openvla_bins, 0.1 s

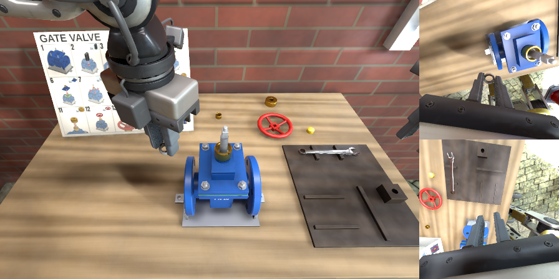R 284 -2 272, 0 66 75, 35 70 -62, 20. L -72 6 322, 0 66 75, 87 37 -32, 21. Base. Head 0 49. Camera 476, 0 -66 -75

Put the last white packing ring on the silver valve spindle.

128 128 128 128 128 128 46 144 117 121 128 128 128 41 128 128 128 128 128
